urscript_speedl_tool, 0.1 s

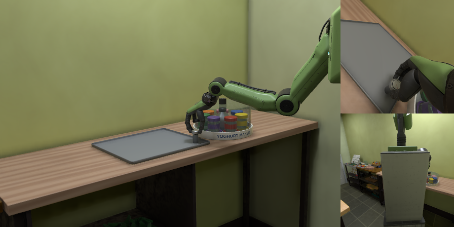R 97 435 1700, 0 100 0, -81 0 59, 28, tips 15 25 124, 24 68 125, 6 68 125, -10 41 63. Base. Camera 496, -1 21 98, 100 3 0

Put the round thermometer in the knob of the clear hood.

speedl(in_tool([0.000, 0.001, -0.179, -0.01, -0.01, 0.10]), a=5)
rq_move(219)
set_thumb([0.000, 0.000, 0.000])
set_index([0.000, 0.000, 0.000])
set_middle([0.000, 0.000, 0.000])
set_ring([0.000, 0.000, -0.014])
set_base([0.000, 0.000, 0.00])
